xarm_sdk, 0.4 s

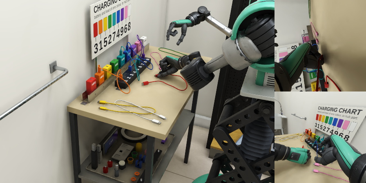R 456 -303 162, 7 62 -78, 79 45 42, 27, tips 15 18 125, 15 76 126, 7 44 74, -10 40 66, -22 39 59. L 476 -192 13, 70 37 -61, -47 88 -1, 0, tips 15 -39 124, 17 -57 127, 7 -43 73, -10 -40 65, -22 -39 59. Base. Camera 17 1188 744, 33 -80 -50, -91 -40 4
right.set_servo_cartesian([455.6, -303.5, 161.9, 151.6, -27.1, 133.6])
right.set_gripper_position(237)
right.move_thumb(14.8, 17.8, 124.6)
right.move_index(14.9, 75.5, 125.7)
right.move_middle(6.5, 43.7, 74.1)
right.move_ring(-9.8, 40.0, 65.9)
right.move_little(-21.6, 39.4, 59.3)
left.set_servo_cartesian([476.3, -192.2, 12.9, -179.0, 52.3, -151.0])
left.set_gripper_position(0)
left.move_thumb(14.8, -38.7, 124.4)
left.move_index(16.5, -56.6, 126.8)
left.move_middle(6.5, -43.4, 73.4)
left.move_ring(-9.8, -40.4, 64.9)
left.move_little(-21.5, -39.4, 58.9)
base.move(0.0, 0.0, 0.0)

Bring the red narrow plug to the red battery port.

right.set_servo_cartesian([456.2, -303.3, 161.9, 151.6, -27.1, 133.6])
right.set_gripper_position(238)
right.move_thumb(14.9, 17.5, 124.4)
right.move_index(14.8, 76.2, 125.2)
right.move_middle(6.2, 42.9, 73.4)
right.move_ring(-9.9, 39.9, 65.9)
right.move_little(-21.0, 38.9, 58.8)
left.set_servo_cartesian([475.5, -190.4, 21.8, -179.6, 52.0, -151.3])
left.move_thumb(16.6, -57.7, 117.9)
left.move_index(19.7, -32.9, 117.9)
left.move_middle(6.5, -43.5, 69.2)
left.move_ring(-9.8, -40.4, 60.6)
left.move_little(-19.9, -39.4, 55.1)
base.move(0.0, 0.2, 0.0)
